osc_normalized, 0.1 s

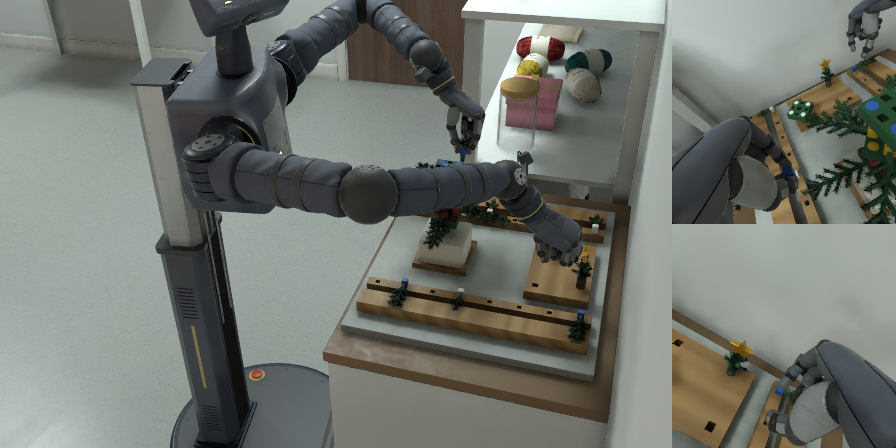R 698 -119 156, 2 16 -99, 99 -15 0, 16, tips 15 25 124, 15 69 125, 7 44 74, -10 40 66, -22 39 59. L 496 185 224, -4 -26 -97, -99 15 0, 0, tips 15 -37 124, 16 -60 125, 6 -44 64, -9 -41 58, -21 -40 52. Base. Camera 559 -1404 1100, -19 81 -56, 98 19 -5

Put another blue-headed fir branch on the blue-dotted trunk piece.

[0.090, -0.058, -0.104, -0.013, 0.001, -0.003, 0.66, 0.000, 0.000, 0.000, 0.000, 0.000, 0.000, 0.000, 0.000, 0.000, 0.000, 0.000, 0.000, 0.000, 0.000, 0.000, -0.023, -0.121, 0.098, 0.011, -0.011, 0.010, 1.00, 0.000, 0.000, 0.000, 0.000, 0.000, 0.000, 0.000, 0.000, 0.000, 0.000, 0.000, 0.000, 0.000, 0.000, 0.000, 0.000, 0.000, 0.000]
